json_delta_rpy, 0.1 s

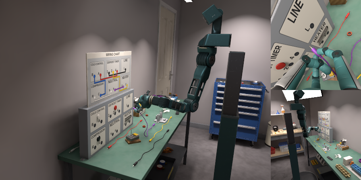R 500 256 1051, 74 -27 -62, -65 -2 -76, 20, tips 0 30 106, 10 6 149, -12 7 149. Base. Camera -61 1586 1504, 38 -90 -21, -92 -40 3

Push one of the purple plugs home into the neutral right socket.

{"arm": {"position": {"x": 6.8, "y": 17.6, "z": -18.4}, "rotation": {"roll": 2.0, "pitch": 2.3, "yaw": 2.4}, "grip": 0.03}}
